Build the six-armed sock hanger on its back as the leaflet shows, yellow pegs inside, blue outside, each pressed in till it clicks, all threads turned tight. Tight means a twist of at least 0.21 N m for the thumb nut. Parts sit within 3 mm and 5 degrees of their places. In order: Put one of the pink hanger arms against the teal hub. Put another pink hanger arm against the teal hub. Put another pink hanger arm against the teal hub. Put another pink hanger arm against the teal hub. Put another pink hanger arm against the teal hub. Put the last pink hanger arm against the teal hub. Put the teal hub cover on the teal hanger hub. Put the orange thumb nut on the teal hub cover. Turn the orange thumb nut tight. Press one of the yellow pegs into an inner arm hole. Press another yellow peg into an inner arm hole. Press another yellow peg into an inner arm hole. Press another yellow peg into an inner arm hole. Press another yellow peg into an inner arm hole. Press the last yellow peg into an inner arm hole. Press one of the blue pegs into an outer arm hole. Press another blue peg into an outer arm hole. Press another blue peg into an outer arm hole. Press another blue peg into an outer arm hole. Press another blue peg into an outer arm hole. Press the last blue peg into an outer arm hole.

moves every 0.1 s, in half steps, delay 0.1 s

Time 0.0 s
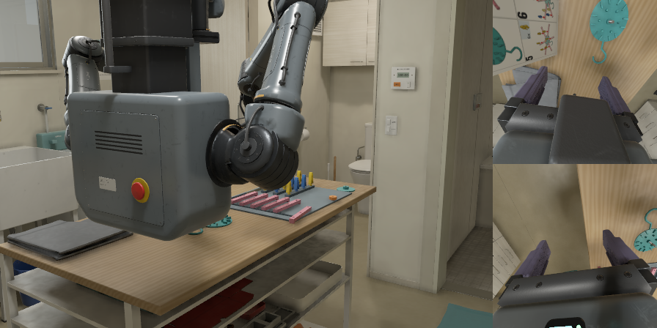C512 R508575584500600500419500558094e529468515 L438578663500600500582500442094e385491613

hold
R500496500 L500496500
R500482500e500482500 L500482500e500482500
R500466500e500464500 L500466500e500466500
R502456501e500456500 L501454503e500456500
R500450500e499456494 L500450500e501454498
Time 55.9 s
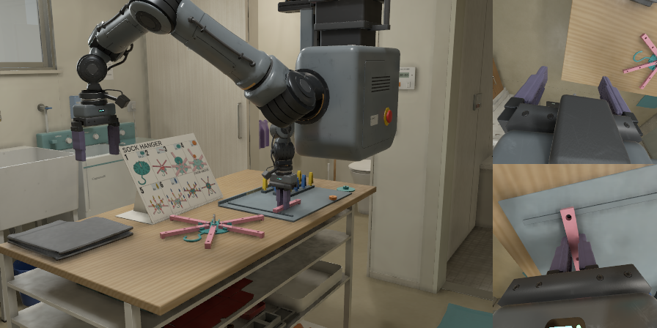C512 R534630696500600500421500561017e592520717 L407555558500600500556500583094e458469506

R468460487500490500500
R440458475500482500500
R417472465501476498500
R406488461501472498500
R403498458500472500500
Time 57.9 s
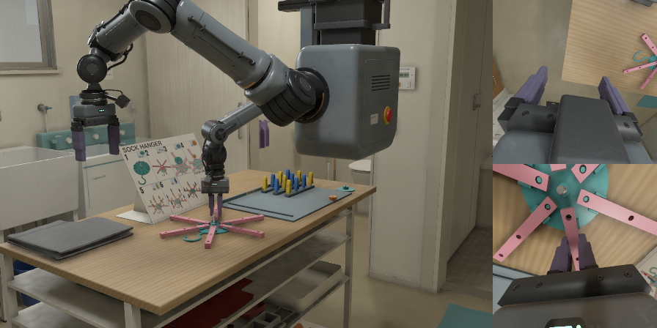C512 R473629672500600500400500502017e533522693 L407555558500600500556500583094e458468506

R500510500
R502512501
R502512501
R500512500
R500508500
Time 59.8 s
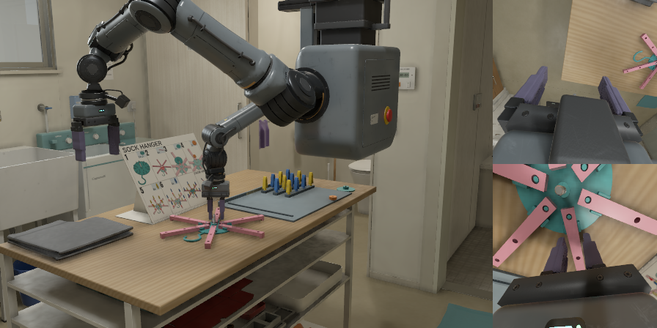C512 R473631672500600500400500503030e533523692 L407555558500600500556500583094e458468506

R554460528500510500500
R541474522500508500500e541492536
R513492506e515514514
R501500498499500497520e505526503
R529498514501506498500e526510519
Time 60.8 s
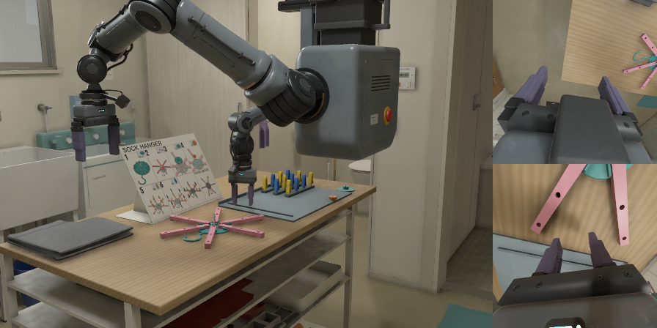C512 R502622686500600501403500524050e565519713 L407555558500600500556500583094e458468506

R597500549498520499500
R593496551498518499500
R592498553500518500500
R593500555500520500500
R591500559500520500500
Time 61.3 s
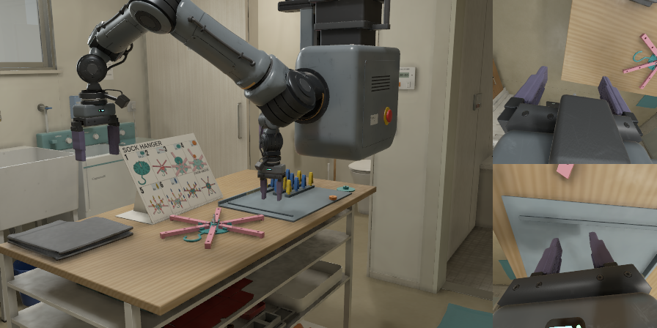C512 R526622698499600500408499540050e589519717 L407555558500600500556500583094e458468506

R588498562501518498500
R587498561501518498500
R585498564500518500500
R582498568500518500500
R580498571500518500500
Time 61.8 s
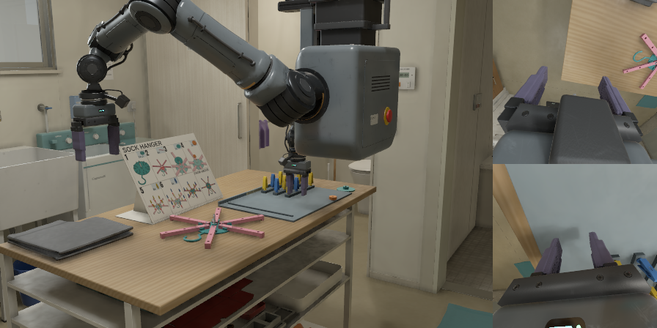C512 R553621717499600500418499557050e621520712 L407555558500600500556500583094e458468506

R579500573500518500500
R578500575500518500500
R574498577501518498500
R573498578501516498500
R571498582500516500500
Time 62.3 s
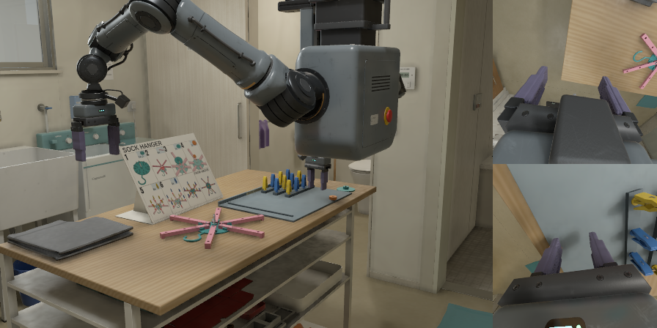C512 R575621737500600500429500571050e635520706 L407555558500600500556500583094e458468506

R568498582500516500500
R568498582500516500500
R568498580500516500500
R551496562503512499500
R527498532503508499500
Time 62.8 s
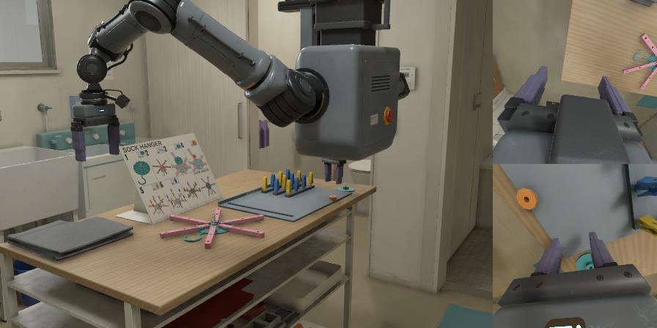C512 R595620759499600500441500580050e635520706 L407555558500600500556500583094e458468506

R512502515
R510500514500502500500
R510500514500502500500
R511500512501504498500
R510502511
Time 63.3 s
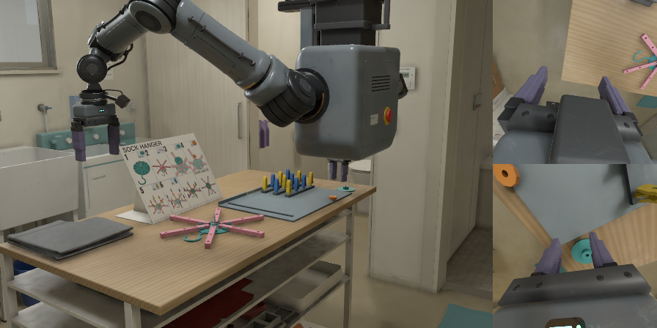C512 R599620764499600500444499583050e634520707 L407555558500600500556500583094e458468506

R508502513500502500500e491494503
R510500514e492498505
R515498514500502500500e493500503
R513498513500504500500e488486507 Le502506501
R511496517500504500500
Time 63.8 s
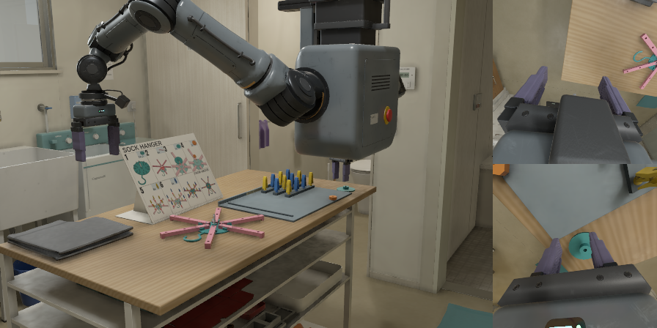C512 R602621767500600500445500584050e632520708 L407555558500600500556500583094e458468506

R527504532500508500500
R547516552500510500500
R545528548500508500500
R521534526e468520513
R507530507501502498500e485520505
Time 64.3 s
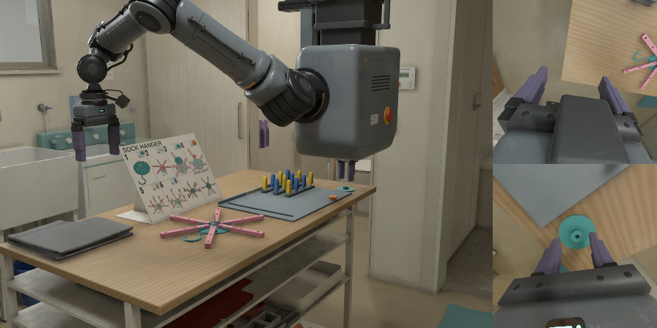C512 R610625777499600500451500587050e622519712 L407555558500600500556500583094e458468506

Re497510501
R499502502
hold
hold
R494508498
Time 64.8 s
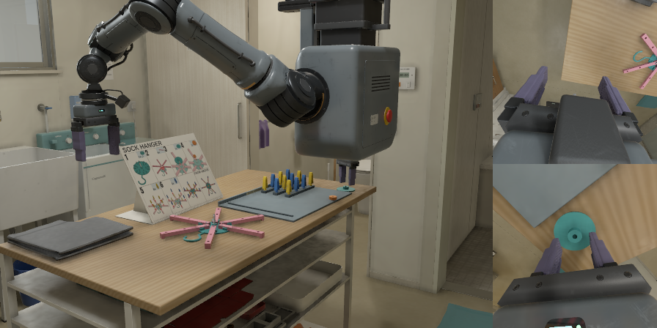C512 R610628777500600500451500587050e621521712 L407555558500600500556500583094e458469506

R491516496500500500460
R492522497500500500460
R498522499500500500460
R501514498
R500504500500500500462
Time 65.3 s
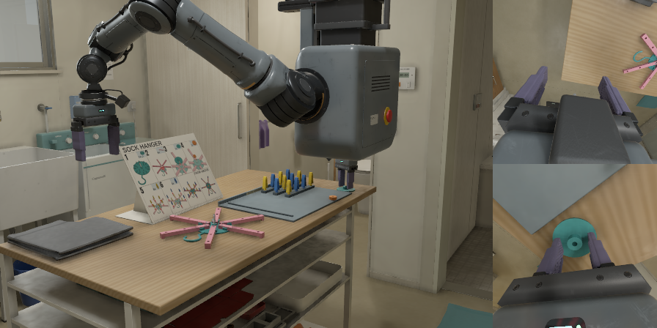C512 R609632777500600500451500587038e619522713 L407555558500600500556500583094e458469506

hold
hold
hold
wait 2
R500486500
R496468495e523498494
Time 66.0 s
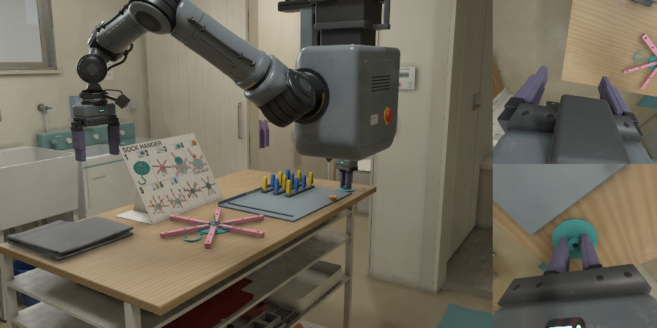C512 R609632777500600500451500587024e620522713 L407555558500600500556500583094e458469506

R478454479e542494487
R460448459
R437460442
R428476432
R424488427
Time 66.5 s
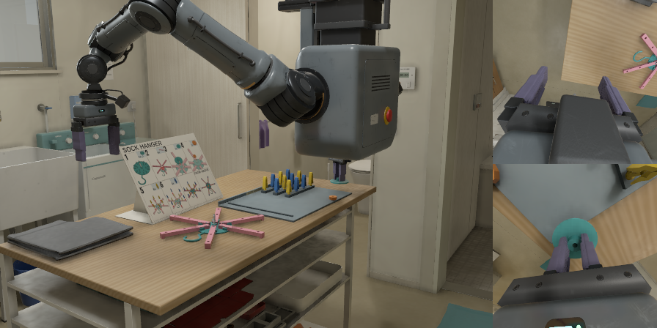C512 R596621765501600501451500587024e631520708 L407555558500600500556500583094e458468506

R421494427
R421496427499500502500
R421494427
R424494427
R424496427
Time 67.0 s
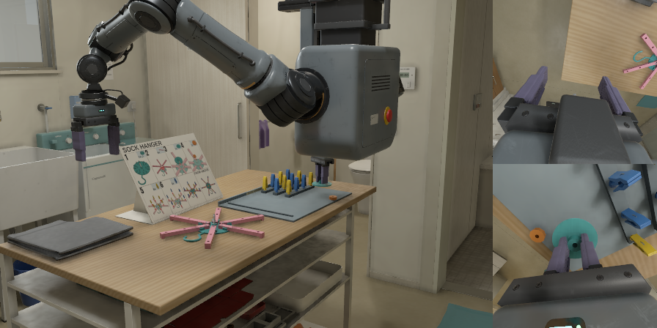C512 R576619747500600501451499587024e631520708 L407555558500600500556500583094e458468506

R424496427
R423494428
R423494428e451492521
R424494427e442490520
R423494428e436490521
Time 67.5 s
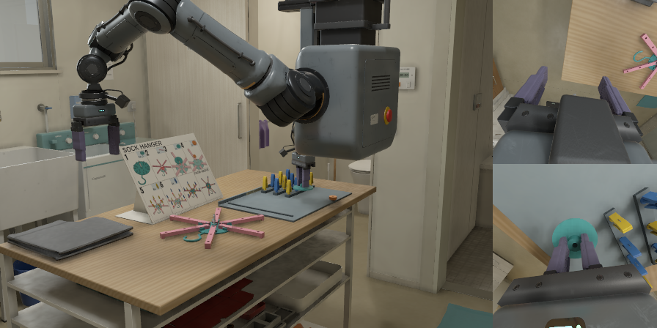C512 R552617725500600501451499587024e618518714 L407555558500600499556500583094e458468506

R423496428e429492518
R424494427
R424494427
R422494425e410488506
R422494425e406486501
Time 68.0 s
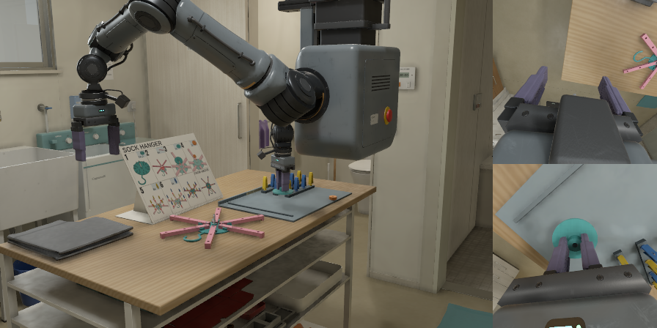C512 R530616705500600500451500587024e595516717 L407555558500600499556501583094e458468506

R423494428e405492496
R424494429e405498488 Le502500501
R421494427
R424494427
R423492428
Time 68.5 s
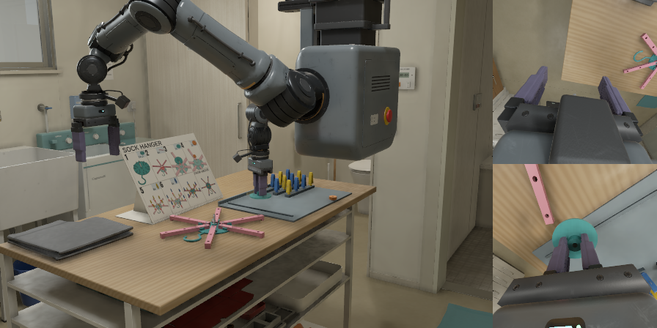C512 R508614685500600500451500587024e568515714 L407555558500600500556500583094e458468506

R423496428
R424496427
R424494427
R423494428e416496446
R423496428e415476436
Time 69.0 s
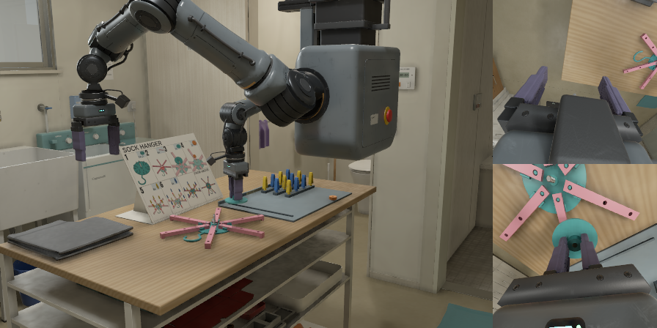C512 R486613665500600500451500587024e543516701 L407555558500600499556501583094e458468506

R428506432e422484430
R437518440
R462528463
R484528485
R497518498
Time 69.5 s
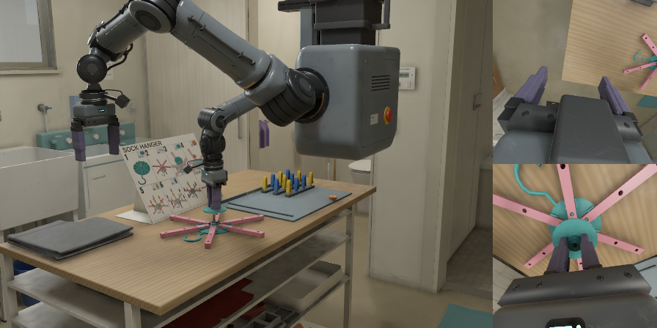C512 R472618652500600500451500587024e528517688 L407555558500600499556500583094e458468506

hold
hold
hold
R502502501
R501504503
R499506502
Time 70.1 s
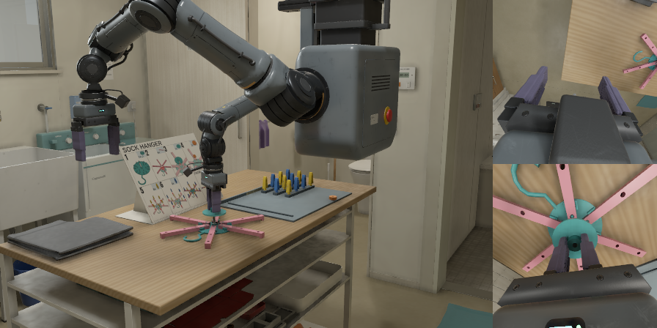C512 R472619652500600500451500587024e528518688 L407555558500600500556500583094e458468506

R500508500
R500510500
R500510500
R500510500
R500512500
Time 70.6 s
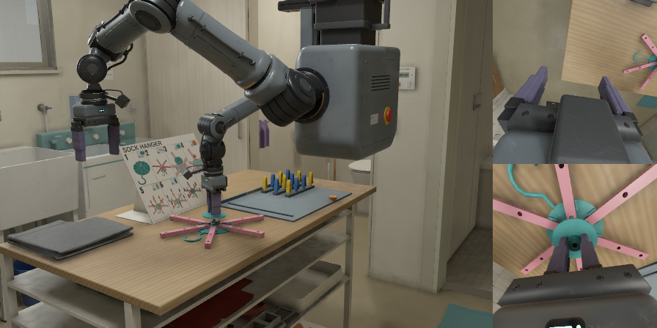C512 R472621652500600500451500587024e528519687 L407555558500600500556500583094e458468506

R500512500
R500512500
R500510500
R500510500
R500510500
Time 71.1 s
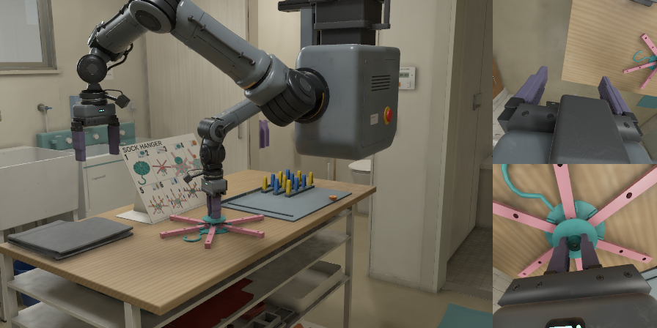C512 R472625652500600500451500587024e527521687 L407555558500600500556500583094e458468506

R500510500
R500510500
R500512500
R500510500
hold
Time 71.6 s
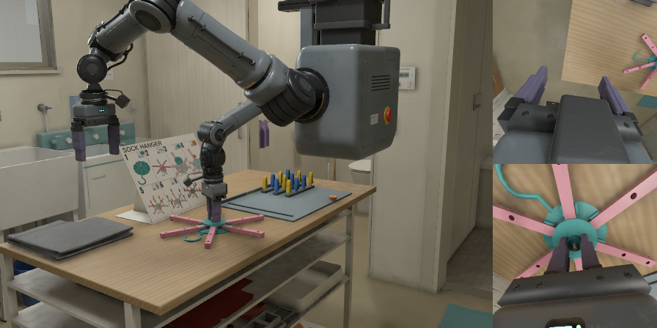C512 R472628652500600500451500587024e527523686 L407555558500600500556500583094e458468506

hold
R500500500500500500517
hold
hold
hold
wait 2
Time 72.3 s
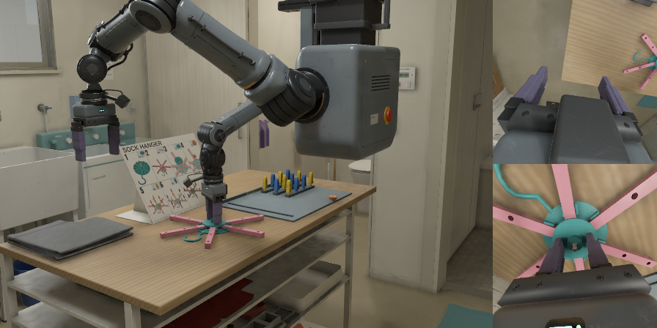C512 R472628652500600500451500587041e527523686 L407555558500600500556500583094e458468506

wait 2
R500490500
R500476500
R500456500
R500438500
R500430500
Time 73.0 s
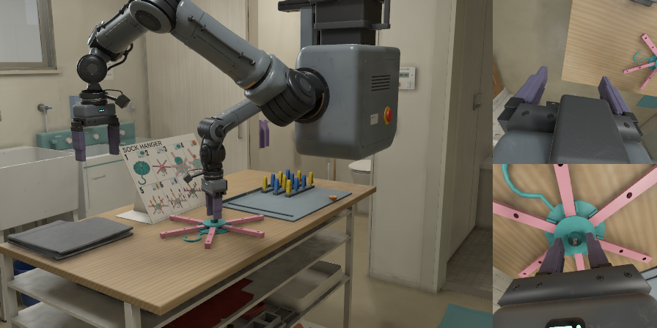C512 R472623652500600500451500587041e528520687 L407555558500600500556500583094e458468506

R500434500
R500450500e505460503
R500470500e501468498
R500486500
hold
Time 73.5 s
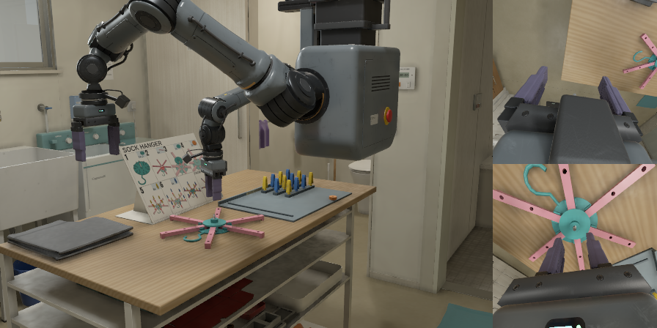C512 R472607652500600500451500587041e529509689 L407555558500600500556500583094e458468506

hold
hold
B501501501
B507507508
B517516520
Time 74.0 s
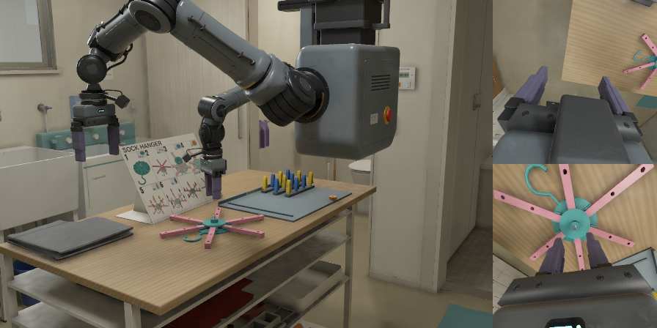C512 R472607652500600500451500587041e529509688 L407555558500600500556500583094e458468506

B524523529
B524523529
B515514518
hold
hold
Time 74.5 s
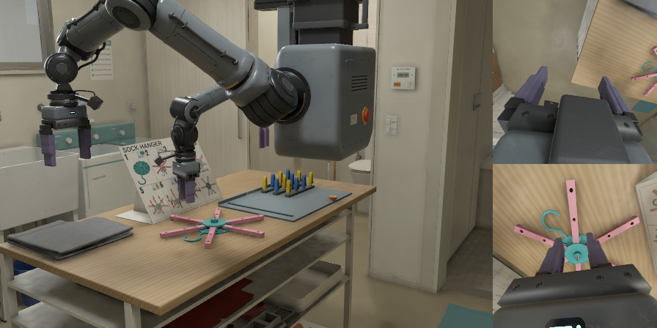C512 R451607641500600500444500583041e505509682 L394555542500600500549500587094e450468494

hold
hold
hold
hold
R492508495500502500492
R479518489500504500500
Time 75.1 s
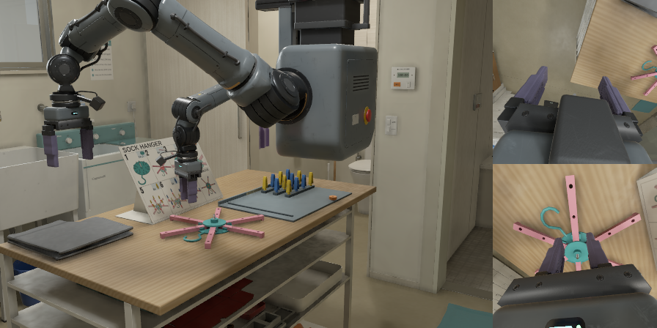C512 R452607642500600500444500583041e506510682 L395555542500600500549500587094e451468495

R461534479500506500500
R446550472500508500500
R441562466500510500500
R444566468501510503500
R462564478501506503500
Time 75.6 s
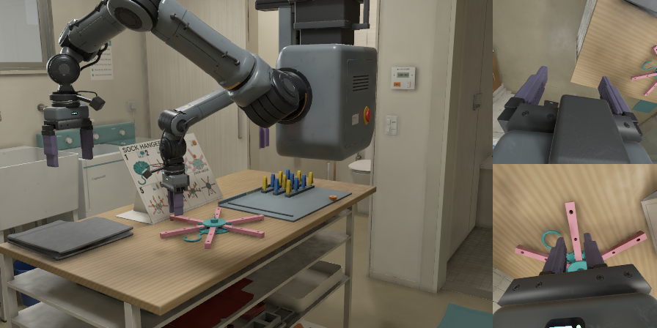C512 R441618636501600500450501586033e498518670 L395555542500600499549501587094e451468495

R479556489
R491542496500502500500
R497528498
R499514502
hold
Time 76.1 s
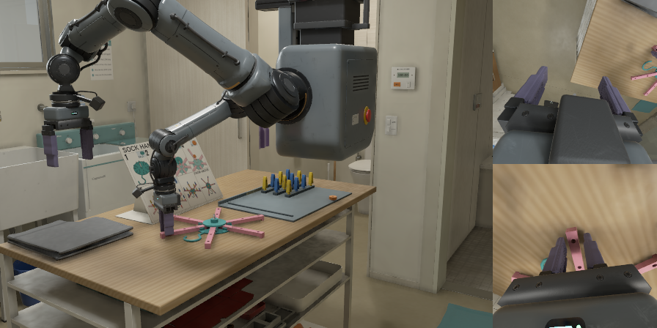C512 R435632632501600500453501588033e494528660 L395555542500600499549500587094e451468495

hold
hold
R500500500500500500486
hold
hold
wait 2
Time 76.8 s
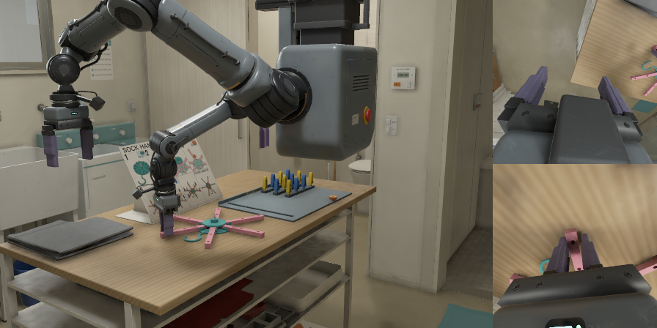C512 R435632633500600500453500588019e494528660 L395555542500600500549500587094e451468494

hold
hold
hold
R500500500500500500512
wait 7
R500488500
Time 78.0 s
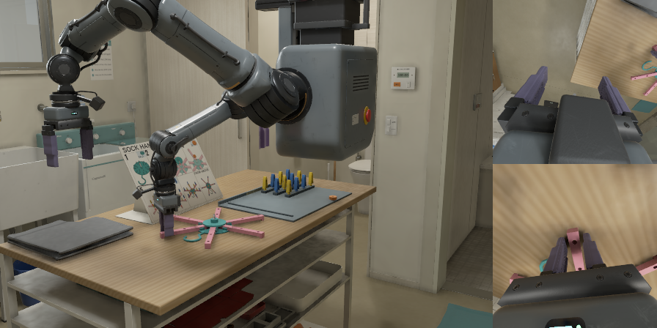C512 R435632633500600500453500588031e494528660 L395555542500600500549500587094e451468494

R504474498500496500500
R523462486500480500500
R546458473500462500500
R567470460500446500500
R578488453500436500500
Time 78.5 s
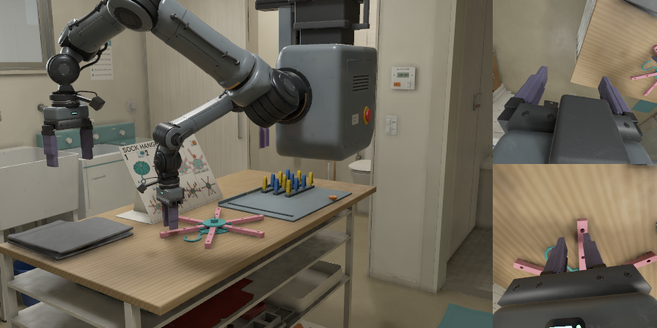C512 R442624628500600500435500576031e496520666 L395555542500600500549500587094e451468494

R583498449500430500500
R583500449500430500500
R583506449498432499500
R577514455499436497500
R555528467501454498500
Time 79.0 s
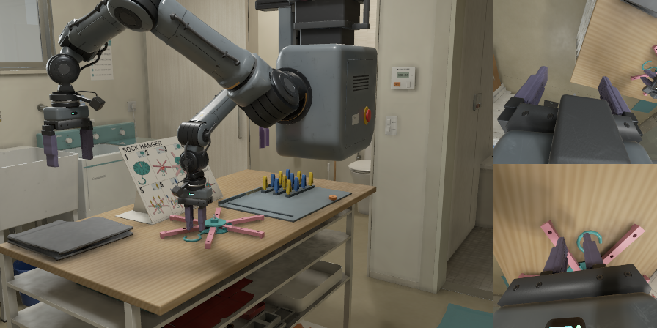C512 R463623615499600500404499527031e497515668 L395555542500600500549500587094e451468494

R531540482500476500500
R513536492500490500500
R503526499
R500514500
hold
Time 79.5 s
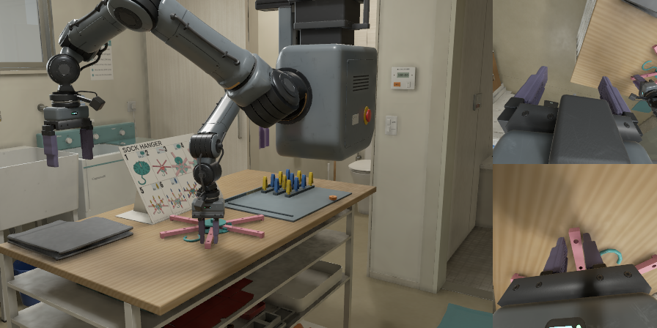C512 R471632610500600500400500503031e496520665 L395555542500600500549500587094e451468495

hold
R500500500498500499488
hold
hold
hold
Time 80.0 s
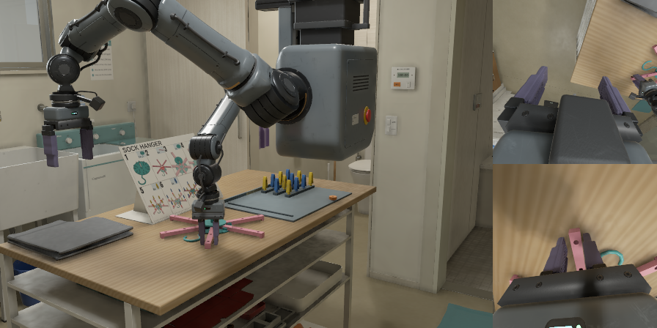C512 R471632610500600500400500503026e496520665 L395555542500600500549500587094e451468495

hold
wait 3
R498500499502500501512
hold
hold
hold
